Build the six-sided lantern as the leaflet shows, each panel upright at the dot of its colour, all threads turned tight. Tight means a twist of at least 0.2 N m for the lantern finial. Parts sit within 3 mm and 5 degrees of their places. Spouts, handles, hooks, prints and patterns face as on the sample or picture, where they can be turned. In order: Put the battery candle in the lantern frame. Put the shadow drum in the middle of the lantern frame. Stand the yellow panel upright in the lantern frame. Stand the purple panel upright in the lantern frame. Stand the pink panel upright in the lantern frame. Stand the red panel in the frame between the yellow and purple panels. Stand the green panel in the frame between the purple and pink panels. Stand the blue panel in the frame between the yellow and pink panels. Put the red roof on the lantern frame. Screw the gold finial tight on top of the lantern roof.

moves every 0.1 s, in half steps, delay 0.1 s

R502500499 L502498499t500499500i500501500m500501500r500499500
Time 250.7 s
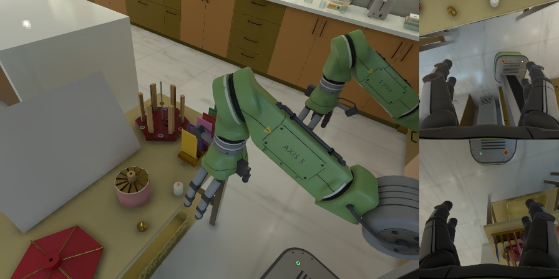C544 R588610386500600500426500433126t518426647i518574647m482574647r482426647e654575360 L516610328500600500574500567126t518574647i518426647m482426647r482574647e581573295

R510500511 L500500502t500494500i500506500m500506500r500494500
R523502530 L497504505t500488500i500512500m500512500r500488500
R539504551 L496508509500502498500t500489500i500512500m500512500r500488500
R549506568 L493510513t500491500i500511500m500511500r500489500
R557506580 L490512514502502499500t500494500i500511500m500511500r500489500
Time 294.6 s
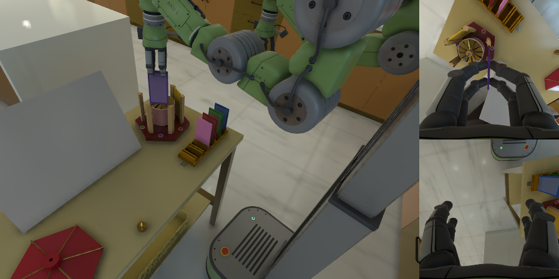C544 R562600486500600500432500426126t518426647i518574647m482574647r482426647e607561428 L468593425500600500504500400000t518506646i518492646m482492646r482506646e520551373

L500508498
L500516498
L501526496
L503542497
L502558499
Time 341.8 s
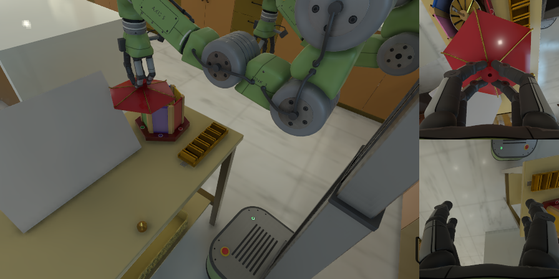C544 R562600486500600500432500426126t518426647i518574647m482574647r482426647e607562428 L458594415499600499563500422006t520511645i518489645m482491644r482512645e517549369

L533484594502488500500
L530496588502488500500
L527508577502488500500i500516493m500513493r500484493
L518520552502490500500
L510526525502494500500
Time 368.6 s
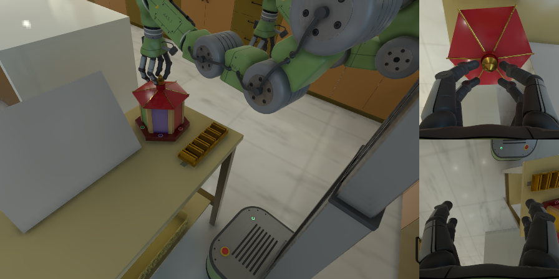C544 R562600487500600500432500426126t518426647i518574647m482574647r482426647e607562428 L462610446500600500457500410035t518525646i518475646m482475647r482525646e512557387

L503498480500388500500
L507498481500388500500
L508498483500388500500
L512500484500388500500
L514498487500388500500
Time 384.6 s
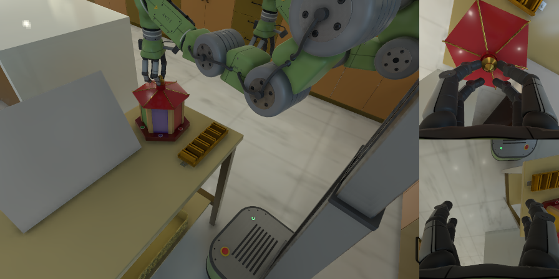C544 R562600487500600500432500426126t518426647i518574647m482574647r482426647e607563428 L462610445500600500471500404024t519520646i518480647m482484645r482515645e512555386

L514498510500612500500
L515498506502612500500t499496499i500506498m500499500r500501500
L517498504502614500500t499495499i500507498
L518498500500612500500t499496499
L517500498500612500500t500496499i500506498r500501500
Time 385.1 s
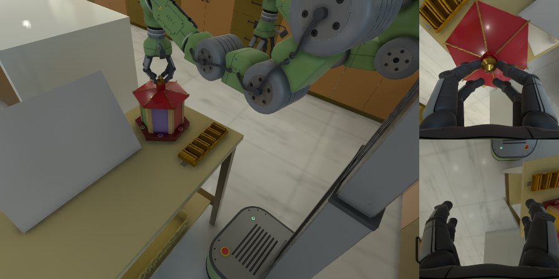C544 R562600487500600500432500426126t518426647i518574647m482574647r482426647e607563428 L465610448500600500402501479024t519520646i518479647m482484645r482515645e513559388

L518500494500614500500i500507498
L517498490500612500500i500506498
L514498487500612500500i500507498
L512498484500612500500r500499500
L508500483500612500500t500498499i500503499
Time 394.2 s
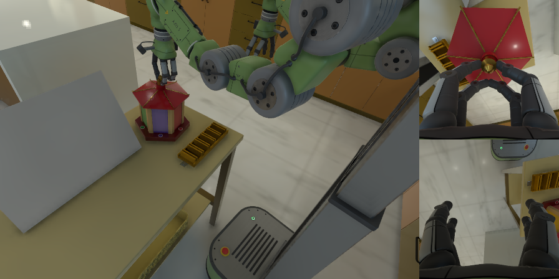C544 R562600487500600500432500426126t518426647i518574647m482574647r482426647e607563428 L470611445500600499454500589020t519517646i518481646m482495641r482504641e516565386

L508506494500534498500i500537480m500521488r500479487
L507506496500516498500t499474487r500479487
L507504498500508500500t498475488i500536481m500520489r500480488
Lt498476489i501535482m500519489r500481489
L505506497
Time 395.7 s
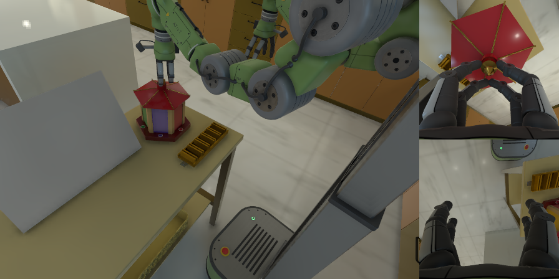C544 R562600487500600500432500426126t518426647i518574647m482574647r482426647e607563429 L471611444500600500478500597024t519519646i518479647m482493642r482507643e517567385

Lt500503500i500497500m500497500r500503500
Lt499510500i500491499m500486502r500515502
Lt499513500i500490499m500482503r500519503
L500484498500498500500t499508500i500494500m500483503r500517503
L500464498502494500500t500502500m500489502r500511502
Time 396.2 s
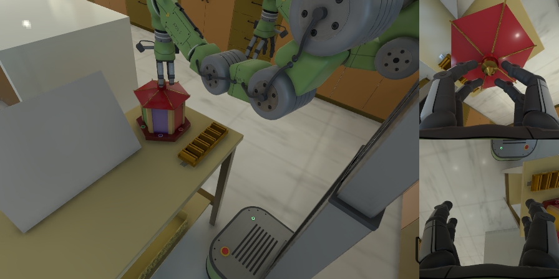C544 R562600487500600500432500426126t518426647i518574647m482574647r482426647e607563429 L471611444500600500478500597044t519531646i518471646m482479645r482522645e517567385

L506446493504490501500
L512434486506486501500m500497501
L522434470505482503500t500499500r500502500
L534442453505482503500
L545450443505482503500
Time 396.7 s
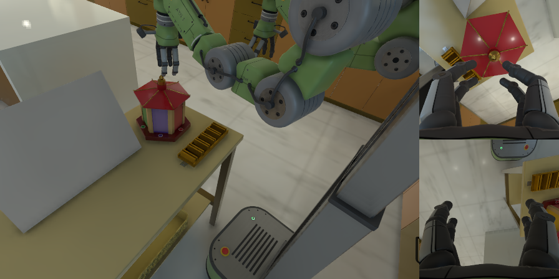C544 R562600487500600500432500426126t518426647i518574647m482574647r482426647e607563428 L474595440497600504466495594045t519531646i518470647m482470647r482530646e519561382

L548456438505482503500
L542464446504484501500
L532472461502488500500
L518486476
L507496489
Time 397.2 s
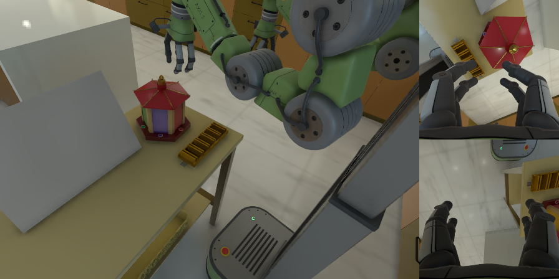C544 R563600486500600500432500426126t518426647i518574647m482574647r482426647e607563429 L484585427493599509453489588044t519530646i518470647m482470647r482530646e530558368

hold
hold
L502498499500498500500
L503498497
hold
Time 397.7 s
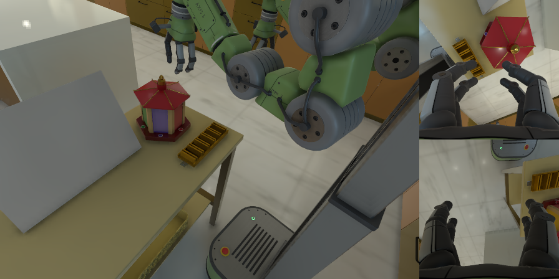C544 R562600487500600500432500426126t518426647i518574647m482574647r482426647e607563429 L484585427494599508452490587044t519530646i518470647m482470647r482530646e531557367

hold
hold
hold
hold
hold
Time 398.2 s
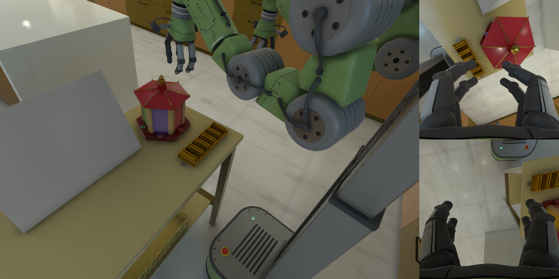C544 R562600487500600500432500426126t518426647i518574647m482574647r482426647e607563429 L484585427494599508452490587044t519530646i518470647m482470647r482530646e531557367

hold
hold
hold
hold
hold
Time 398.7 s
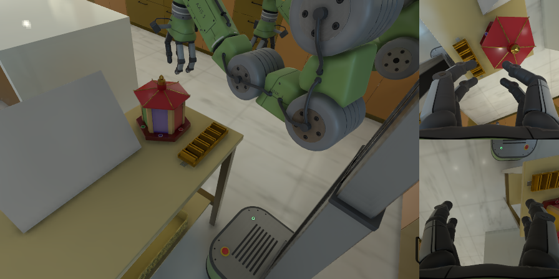C544 R562600486500600500432500426126t518426647i518574647m482574647r482426647e607563429 L485585427494599508452490587044t519530646i518470647m482470647r482530646e531557367

done
